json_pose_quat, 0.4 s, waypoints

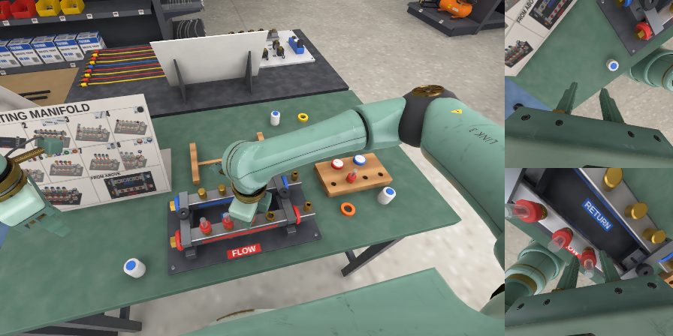R 350 -68 111, 1 -1 -100, 83 -56 1, 38. L 372 304 221, 0 0 -100, -82 -58 0, 41. Base. Camera 106 -17 631, 59 -14 -79, -23 -97 0
{"right": {"position": [0.350, -0.068, 0.111], "rotation": [0.004, 0.883, 0.469, 0.001], "gripper": 0.038}, "left": {"position": [0.372, 0.304, 0.221], "rotation": [0.000, -0.888, 0.459, 0.001], "gripper": 0.041}, "base": [0.000, 0.000, 0.000]}

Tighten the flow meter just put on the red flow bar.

{"right": {"position": [0.350, -0.068, 0.110], "rotation": [0.003, 0.644, 0.765, 0.002]}}
